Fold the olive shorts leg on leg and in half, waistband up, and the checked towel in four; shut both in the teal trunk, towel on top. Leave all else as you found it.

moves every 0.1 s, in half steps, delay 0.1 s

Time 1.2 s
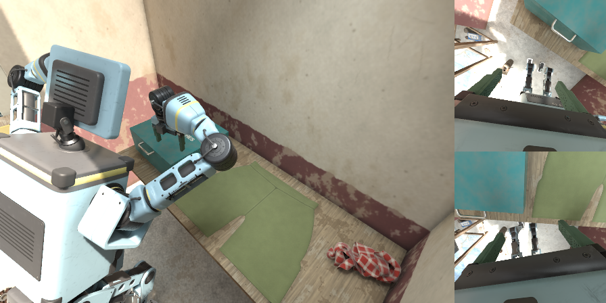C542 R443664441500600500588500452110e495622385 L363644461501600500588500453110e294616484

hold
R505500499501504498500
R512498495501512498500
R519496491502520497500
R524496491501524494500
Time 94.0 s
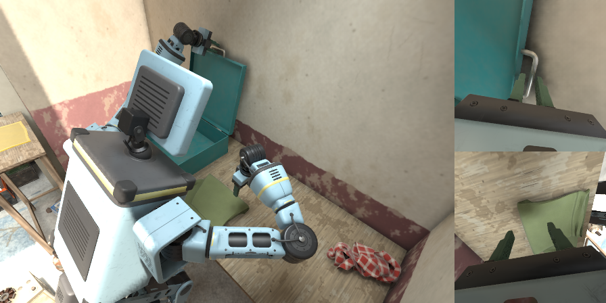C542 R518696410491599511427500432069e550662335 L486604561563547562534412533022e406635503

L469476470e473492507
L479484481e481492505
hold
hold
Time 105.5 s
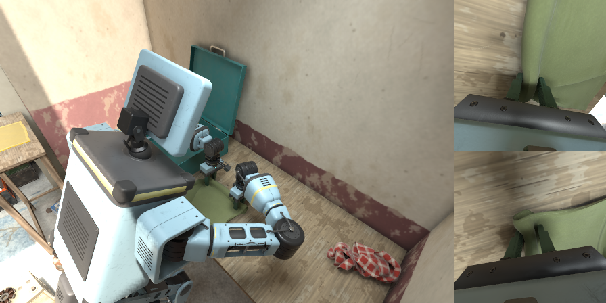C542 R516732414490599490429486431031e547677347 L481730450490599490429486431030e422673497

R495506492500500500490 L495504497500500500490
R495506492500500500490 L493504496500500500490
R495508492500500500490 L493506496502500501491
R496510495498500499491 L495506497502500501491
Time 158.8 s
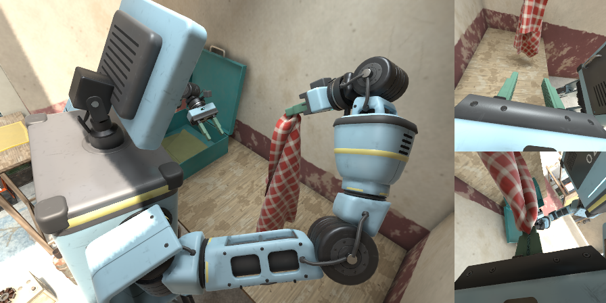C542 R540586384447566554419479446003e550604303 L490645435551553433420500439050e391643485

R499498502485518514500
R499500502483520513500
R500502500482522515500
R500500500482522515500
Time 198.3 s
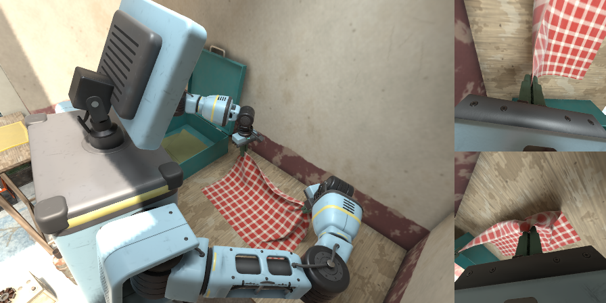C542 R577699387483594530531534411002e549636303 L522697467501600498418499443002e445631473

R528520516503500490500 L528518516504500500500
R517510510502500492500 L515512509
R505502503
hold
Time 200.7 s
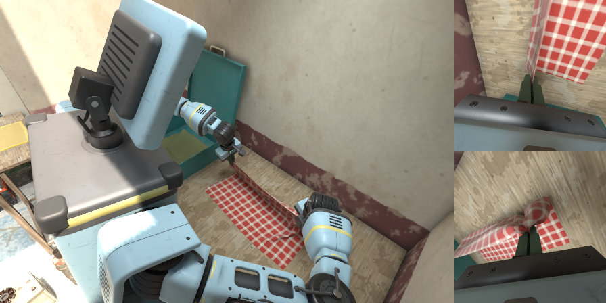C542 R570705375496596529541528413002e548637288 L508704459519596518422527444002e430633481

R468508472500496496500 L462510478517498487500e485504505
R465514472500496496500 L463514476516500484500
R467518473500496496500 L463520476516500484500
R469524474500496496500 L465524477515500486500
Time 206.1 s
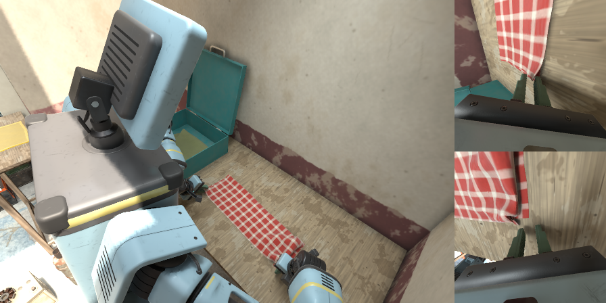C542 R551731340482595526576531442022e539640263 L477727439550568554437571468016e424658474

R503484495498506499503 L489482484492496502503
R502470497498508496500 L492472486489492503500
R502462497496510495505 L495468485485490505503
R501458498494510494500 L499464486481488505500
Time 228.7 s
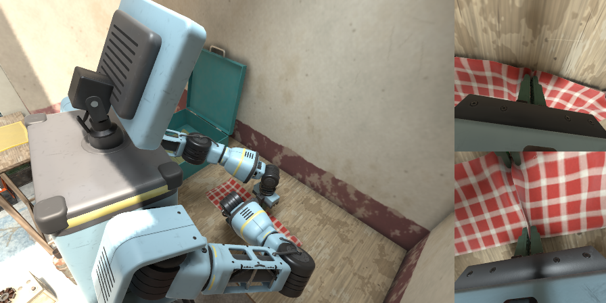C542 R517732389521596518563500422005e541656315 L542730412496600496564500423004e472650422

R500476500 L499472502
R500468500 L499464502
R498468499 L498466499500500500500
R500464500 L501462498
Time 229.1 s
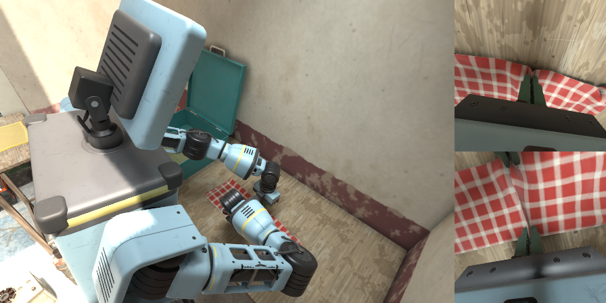C542 R517728389521596518563500422005e542654315 L542725412496600497564500423004e472648427

R500462500 L500462500
R500460500 L500458500
R500458500 L500456500
R500452500 L500452500
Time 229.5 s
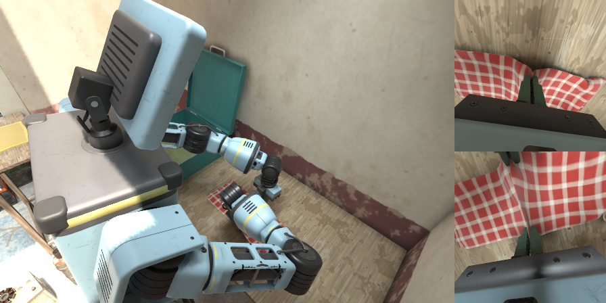C542 R517719389521596518563500422005e544650314 L542716412496600497564500423004e472645432

R498450499 L500450500e502470520
R500448500 L499448502e502468520
R500448500 L499446502500500500500e500470519
R499444502 L500444500501500498500
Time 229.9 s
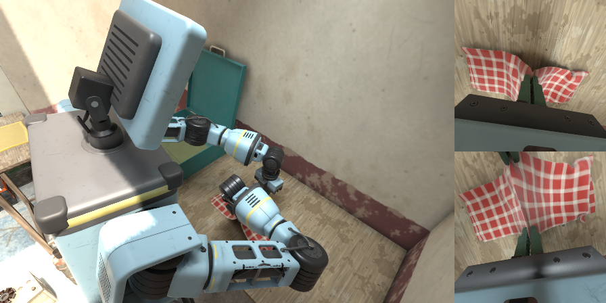C542 R517708389521596518563500422005e546645314 L542705412496600497564500423004e472639436

R499442502 L500444500
R498440499 L500442500
R500440500501498498500 L499440502
R500440500 L499442502503500499500
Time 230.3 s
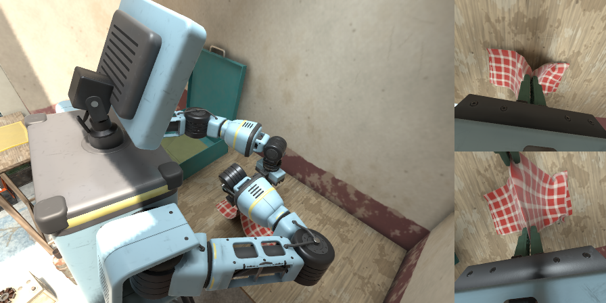C542 R517697390521596518563500422005e548638315 L542694412497600497564500423004e472632440

R500442500 L502442501
R499442502 L500442500
R499442502 L500442500501500498500e500464507
R497444501 L501444503
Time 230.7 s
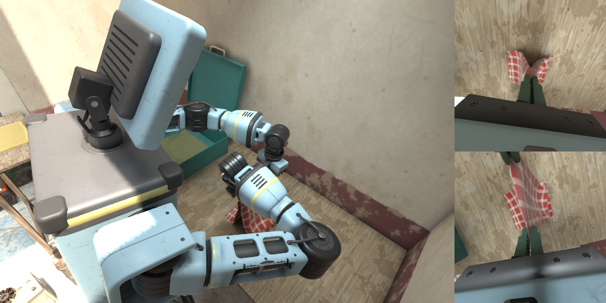C542 R517682390522596518564500423005e549632316 L542679412498600498564500423004e472626441

R500444500501500498500 L499446502
R499446502 L499448502
R499450502 L501448503501500498500
R497450505 L500450504
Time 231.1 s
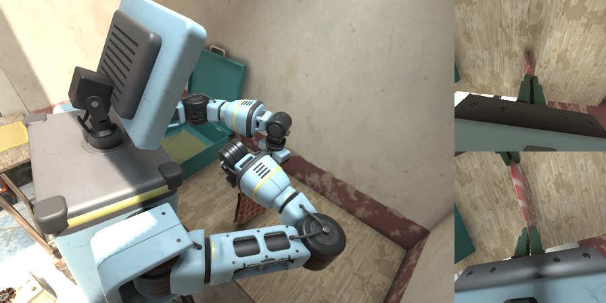C542 R517670390523596519564500423005e550625317 L542667412499600499564500423004e472619442

R497450505 L498450508
R498448508501500498500 L497450510503500499500
R497448510 L498448511
R497450510e496462514 L498450511
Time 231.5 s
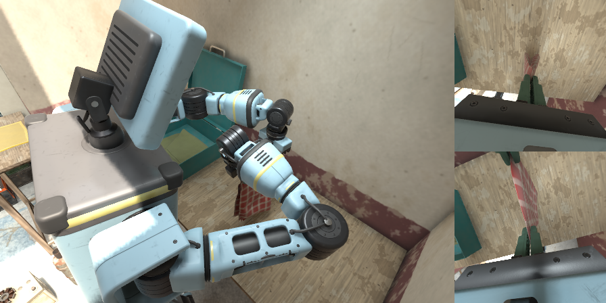C542 R517659391523595519564500423005e549618319 L541656413500600500564500423004e472614443

R496452511501500498500e496450511 L497452512501498498500e496468502
R497452512e493442508 L499452513e494466503
R496450511501500498500e492452509 L499450513501500498500
R496452511e491464511 L496454514
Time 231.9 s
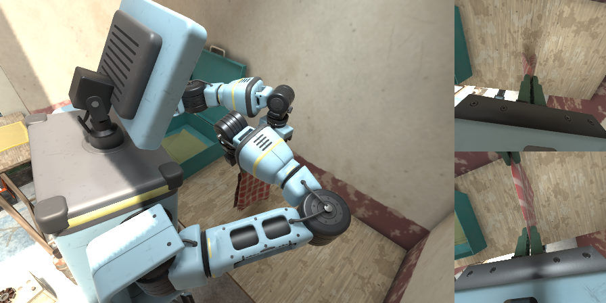C542 R516648394524595520564500423005e548608322 L541645416501600500564500423004e471607443

R496456511501500498500e490460508 L496456514
R498472508e494470503 L499472509501500498500
hold
R500500500 L502500501
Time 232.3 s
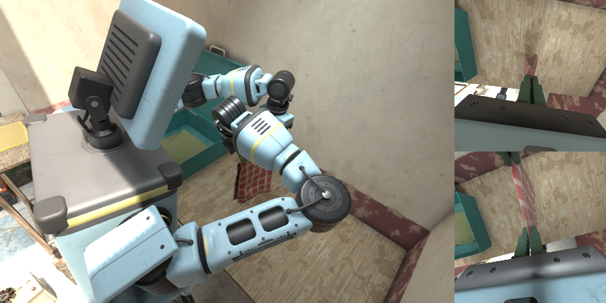C542 R515639396526594521564500423005e546600323 L540636418501600500564500423004e470602443

hold
hold
hold
hold
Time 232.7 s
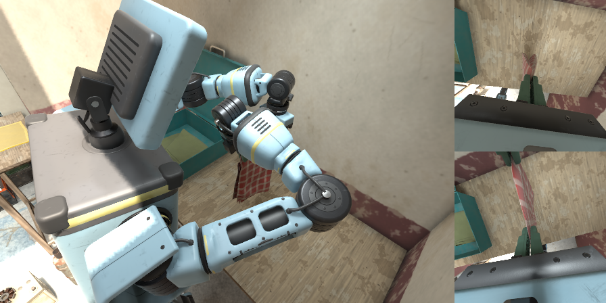C542 R515639396525594521564500423005e546600324 L540636418501600501564500423004e470602443

hold
hold
hold
hold
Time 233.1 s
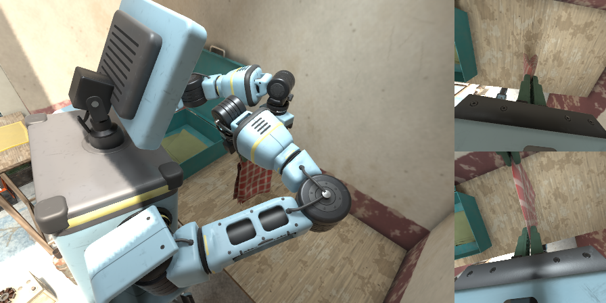C542 R515639396525594521564500423005e546600324 L540636418501600501564500423004e470602443

hold
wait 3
B500501500
B500504501
B499507502
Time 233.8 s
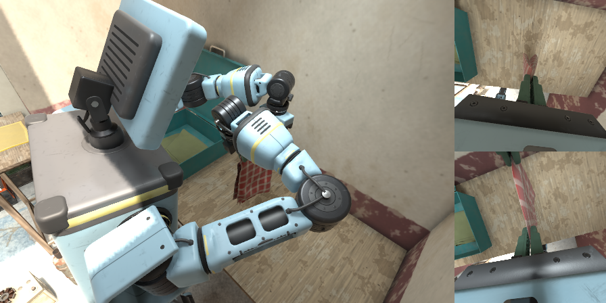C542 R515639396525594521564500423005e546600324 L540636418501600501564500423004e470602443

B499511502
B499514503
B499517504
B499520505
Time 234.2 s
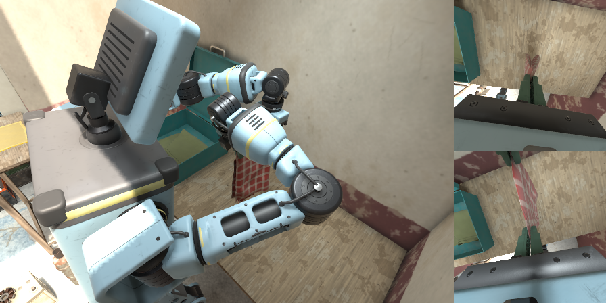C542 R511639401525594521564500423005e544600328 L536636423501600501565500424004e466602447

B498524505
B498527506
B498528506
B498530507
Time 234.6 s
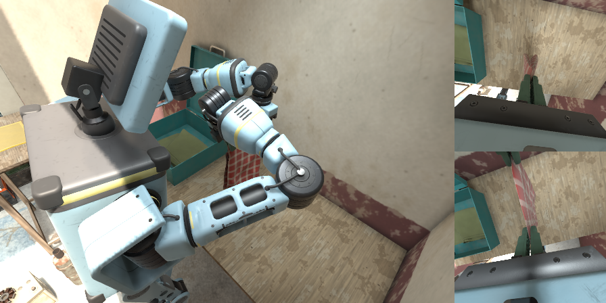C542 R504639411525594521566500424005e538600338 L528636433501600501566500425004e458602456

B497533507
B497535508
B497536508
B497537508
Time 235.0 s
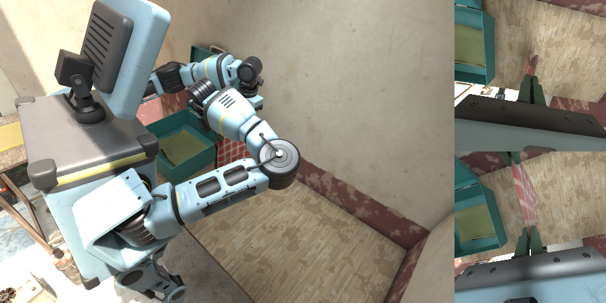C542 R493639424524594522567500426005e529600351 L517636447501600501568500426004e447602467

B497538508
B497538509
B497538509
B497539509
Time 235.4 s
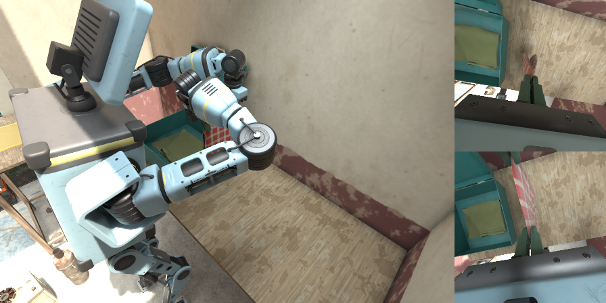C542 R481639438524594522569500428005e519600366 L504636462501600501569500428004e434602480

B497538509
B498537508
B498536508
B497535508
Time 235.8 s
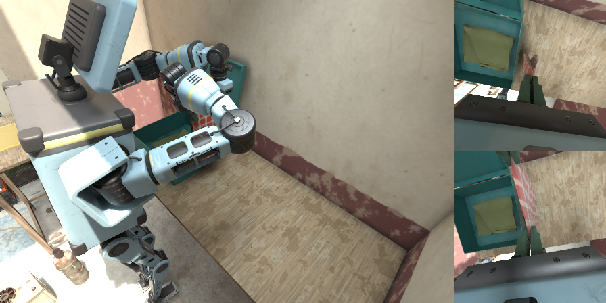C542 R468639453523594523571500430005e508600382 L490636477501600501571500430004e420602494

B497533507
B498530507
B498528506
B498526506
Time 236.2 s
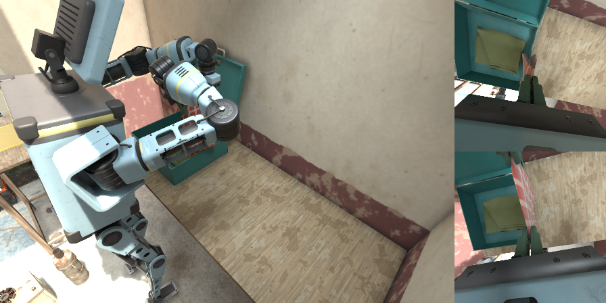C542 R458639463523594523572500431005e498600395 L480636488501600501573500431004e407602505

B498524505
B499521505
B499517504
B499514503
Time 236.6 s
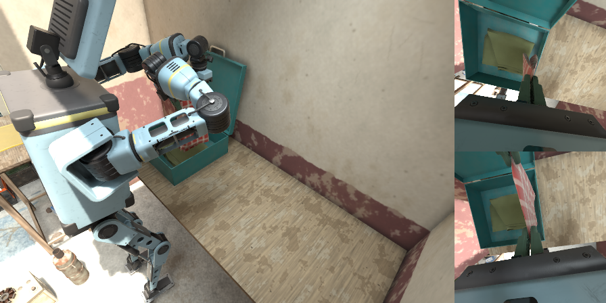C542 R449639473522594524574500432005e491600405 L470636498501600501574500433004e398602513

B499511502
B499507502
B500504501
hold
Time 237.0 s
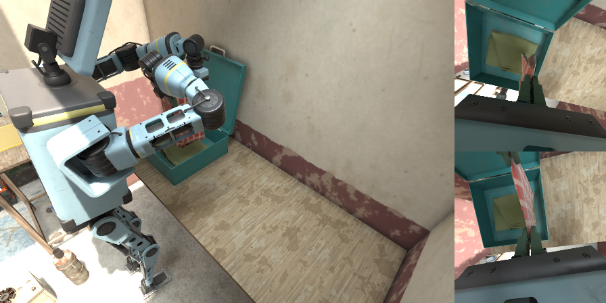C542 R445639476522594524574500433005e487600409 L467636502501600501574500433004e394602516

hold
hold
hold
hold
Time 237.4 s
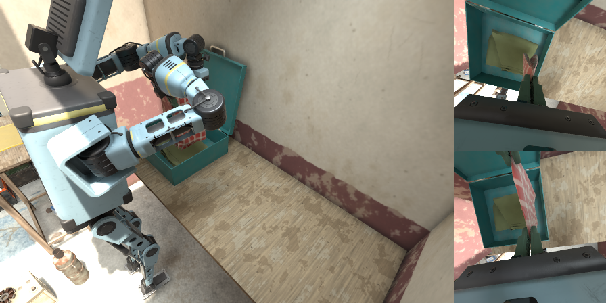C542 R446639476522594524574500433005e487600409 L467636502501600501574500433004e394602517

hold
hold
L500500500
hold
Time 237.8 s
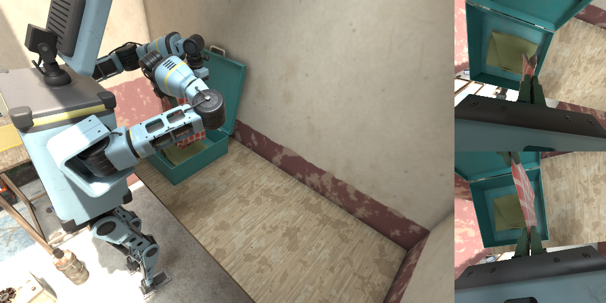C542 R446639476522594524574500433005e487600409 L467636502501600501574500433004e394602517

hold
hold
hold
R500500500
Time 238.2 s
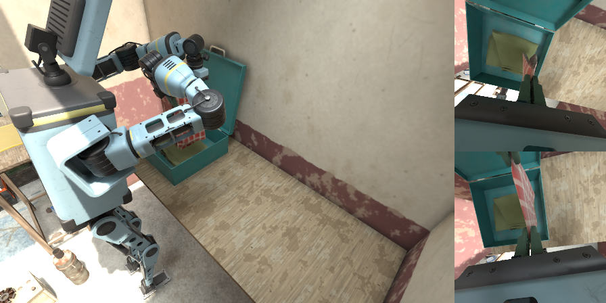C542 R445639476522594524574500433005e487600409 L467636502501600501574500433004e394602517

hold
hold
hold
hold
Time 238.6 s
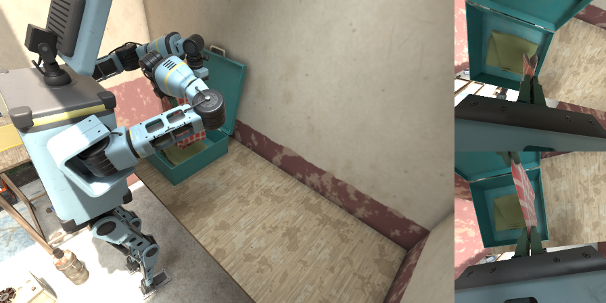C542 R445639476522594524574500433005e487600409 L467636502501600501574500433004e394602517

hold
hold
hold
hold
hold
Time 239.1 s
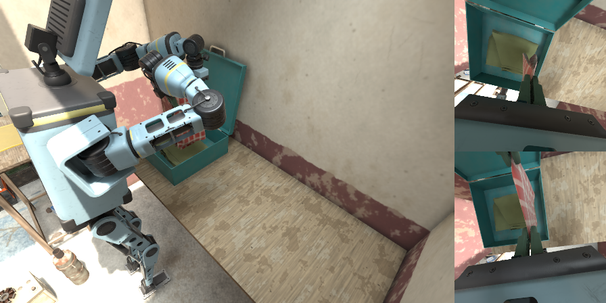C542 R445639476522595524574500433005e487600409 L467636502501600501574500433004e394602517

hold
hold
hold
hold
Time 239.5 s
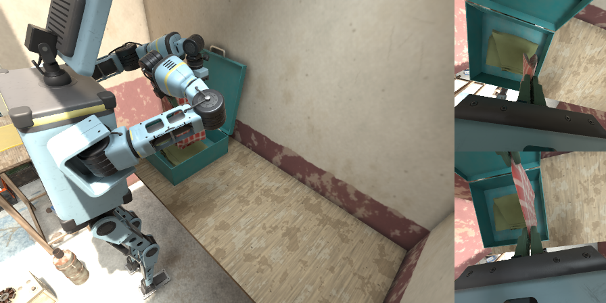C542 R445639476522595524574500433005e487600409 L467636502501600501574500433004e394602517

hold
R513518505499504502500 L516518505499504502500
R525534513495506504500 L533536508497506505500
R531542514494506506500 L537546508497506505500
R528542512497506505500 L533542508499506502500
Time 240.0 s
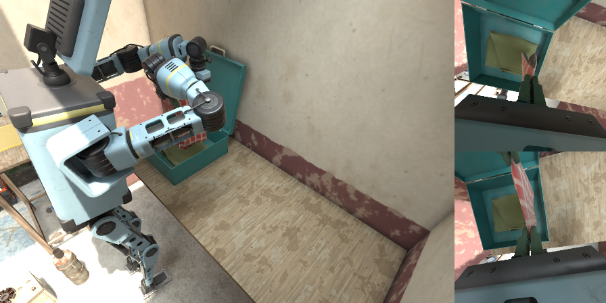C542 R448643478521595522572500431005e487603409 L470640503499600499573500431004e397604513

R521542508 L525540505499504502500
R516540505499502502500 L520540502499502502500
R514540504 L515542502500502500500
R513544501 L515544502
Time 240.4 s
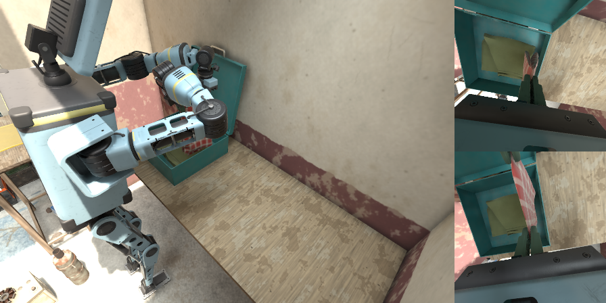C542 R453652480519596520570500429005e489609408 L476649504497600497570500429004e402608505

R512544500 L512544500
R510542499 L510542499
R507542500 L507540500
R504540500 L503540499
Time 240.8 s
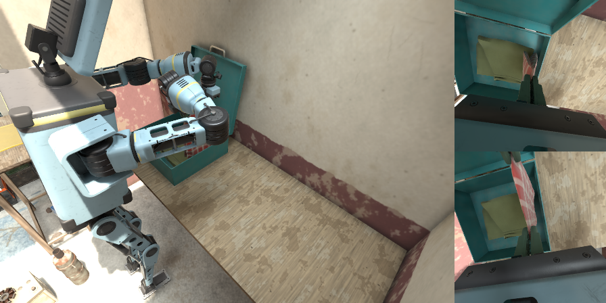C542 R456662480519596519570500429005e490614407 L478659504497600498570500429004e403613502

R498538503 L498538503
R492538509 L492538509
R485536517 L486536515498500499500
R481536521 L481536521497500498500e477518547
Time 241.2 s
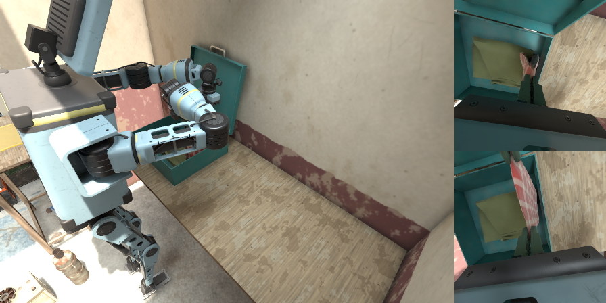C542 R455670481519596519570500429005e490619408 L478667505498600498570500429004e403618504

R476534525 L476536525
R472536528502500501500 L472536528498500499500
R472536528 L472536528497500498500
R472536528 L474536529
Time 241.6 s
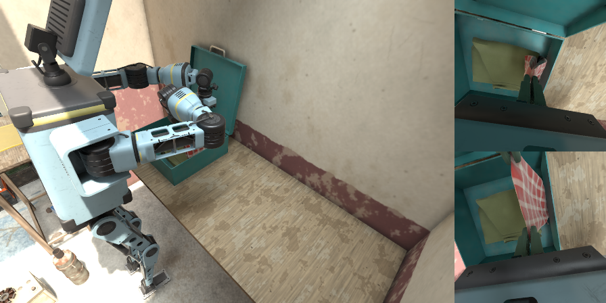C542 R450678486519596520570501429005e487623414 L473676510499600496570498429004e397623514

R474536529 L474536529498500499500
R473540530 L471538529498500499500
R470540531 L470540531
R469540533 L469542533498500499500
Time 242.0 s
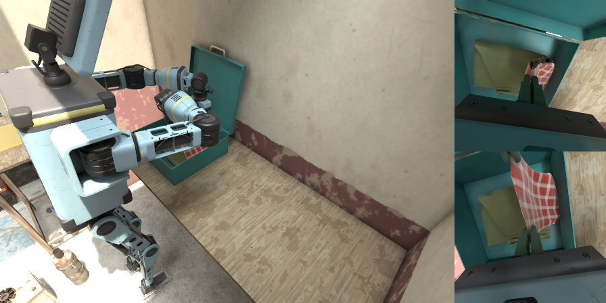C542 R444687492519596520570501429005e482628421 L467684516500600495570496429004e390628523

R468540535502500501500 L469540533
R468540535 L466540533498500499500
R469538533 L469538533e467514529
R470536531 L470538531498500499500e469512526
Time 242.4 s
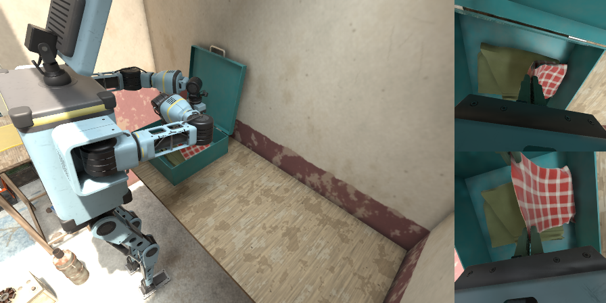C542 R437696500519596520570502429005e475633429 L460693524501600494570495429004e383633529

R470534531502498501500 L471534529498500499500
R471532529 L473532530498500499500
R471534529 L473534530497500498500
R473534530 L471534529
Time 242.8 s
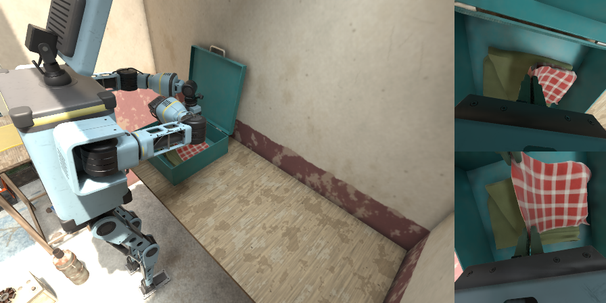C542 R430703506518596521571502429005e468638435 L453700530502600493570494429004e376637534

R474530529502500501500 L472530528
R473528526 L475530527499498497500
R477528523 L479528524
R481526521 L480526523498500499500
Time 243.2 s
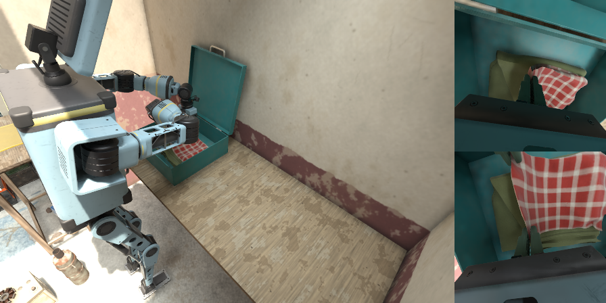C542 R425710512517596521571503429005e460642440 L448707536503600492570492429004e370641537

R482526519 L482524519
R484524519 L484524516
R486522515 L485524514
R486520512 L486522515498500499500
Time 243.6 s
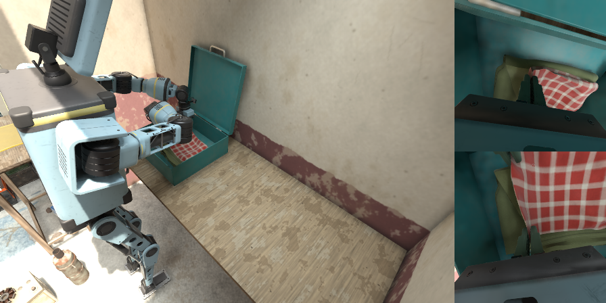C542 R421715516518596521571503429005e454645444 L443712540504599491570490429004e366643539

R488520512502500501500 L487520513
R489518510 L489518510
R494510506
L499502502
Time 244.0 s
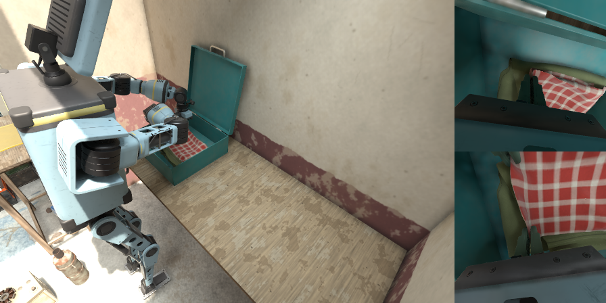C542 R418721519517596522571504429005e450647445 L440718544505599490570490429004e364646539

hold
hold
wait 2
R502500501
L503498499
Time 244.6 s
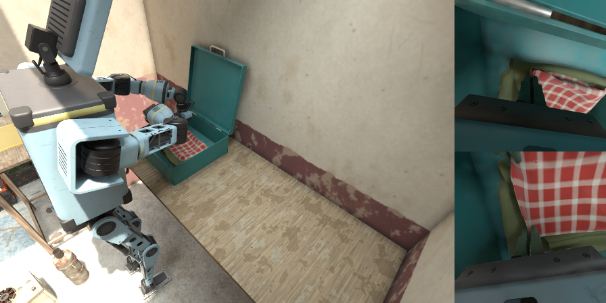C542 R417721519517596522571504429005e449648445 L440718544504599490570490429004e364646539

hold
hold
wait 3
R499502502 L499506502
R498506503 L498510503502500501500
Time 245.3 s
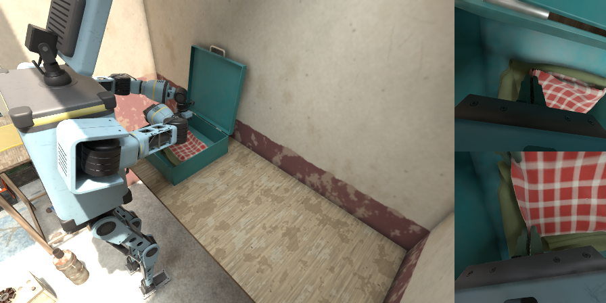C542 R417721520517596522571504429005e449648445 L440718544505599490570490429004e364646539

R495510504 L496512502503500502500
R496510502 L496510502503500502500
R498510503 L495512504
R498508503 L497512505502500501500
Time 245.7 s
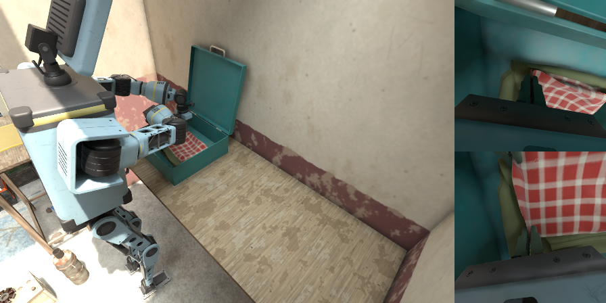C542 R417723520517596522571504429005e448648446 L440720544503600492570492429004e364646538

R496504502
L500502500502500501500
hold
hold
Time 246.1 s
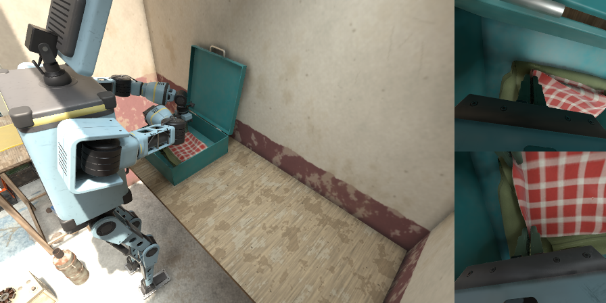C542 R416723521517596522571504429005e447649446 L439722545503600493570493429004e364647538

hold
R499502502502500501520 L498500503501500503520
R495500504503498502530 L494500506502500504531
R494500506502498504500 L494500506504500505500
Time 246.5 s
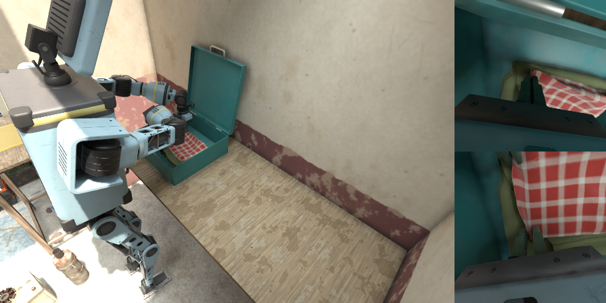C542 R416724521517596522571504429013e447649446 L439722545502600493570494429004e365647538

R494500506502498504514 L494500506506500506538e507490500
R494500506504498505500 L494500506506500506500
R496498507504498505503 L496498507505500503528
R493498508505498503500 L494498506505500503500
